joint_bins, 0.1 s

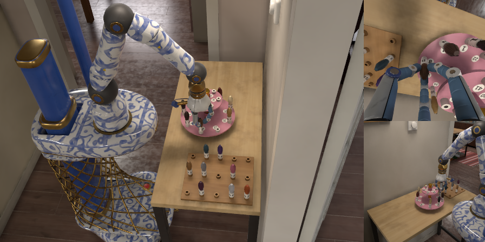R joints 7 17 11 126 -5 37 -68, 416 23 928, 0 0 -100, 24 97 0, 16, tips 0 -16 146, 14 8 147, -14 8 147. Torso joints 541. Base. Camera 601 -1028 2070, -16 67 -73, 99 15 -9

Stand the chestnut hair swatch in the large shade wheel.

128 128 128 128 128 128 128 36 128 127 128 130 129 128 126 129 128 128 128 128 128
